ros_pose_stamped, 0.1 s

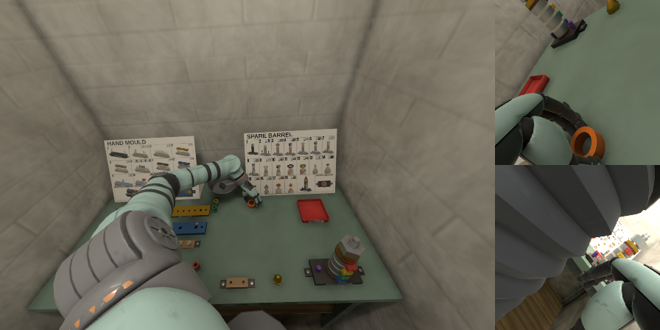R 154 -175 13, 24 27 -93, 51 78 36, 81, tips 13 -10 103, 18 89 104, 3 90 105. L 431 420 16, 0 0 -100, -27 96 0, 31, tips 13 -17 104, 20 -60 105, 5 -61 105. Base. Head 45 36. Camera 90 63 638, 53 57 -63, 70 -71 -5
right_pose: {position: {x: 0.1544, y: -0.1746, z: 0.0127}, orientation: {x: 0.285, y: 0.941, z: 0.168, w: 0.077}}
right_gripper: {position: 0.0806}
right_thumb: {thumb_x: 0.0127, thumb_y: -0.0104, thumb_z: 0.1033}
right_index: {index_x: 0.0178, index_y: 0.0890, index_z: 0.1043}
right_middle: {middle_x: 0.0034, middle_y: 0.0896, middle_z: 0.1053}
left_pose: {position: {x: 0.4313, y: 0.4196, z: 0.0159}, orientation: {x: 0.135, y: -0.991, z: 0.001, w: 0.001}}
left_gripper: {position: 0.0315}
left_thumb: {thumb_x: 0.0130, thumb_y: -0.0167, thumb_z: 0.1043}
left_index: {index_x: 0.0199, index_y: -0.0603, index_z: 0.1053}
left_middle: {middle_x: 0.0054, middle_y: -0.0613, middle_z: 0.1050}
base: {forward: 0.0000, left: 0.0000, turn_left: 0.000}
head: {pan: 0.784, tilt: 0.628}

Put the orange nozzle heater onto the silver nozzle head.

right_pose: {position: {x: 0.1544, y: -0.1746, z: 0.0127}, orientation: {x: 0.285, y: 0.940, z: 0.169, w: 0.077}}
right_thumb: {thumb_x: 0.0126, thumb_y: -0.0103, thumb_z: 0.1033}
left_pose: {position: {x: 0.4311, y: 0.4177, z: 0.0365}, orientation: {x: 0.135, y: -0.991, z: 0.001, w: 0.001}}
left_gripper: {position: 0.0165}
left_thumb: {thumb_x: 0.0137, thumb_y: -0.0269, thumb_z: 0.1026}
left_index: {index_x: 0.0192, index_y: -0.0544, index_z: 0.1043}
left_middle: {middle_x: 0.0053, middle_y: -0.0566, middle_z: 0.1040}
head: {pan: 0.782, tilt: 0.628}
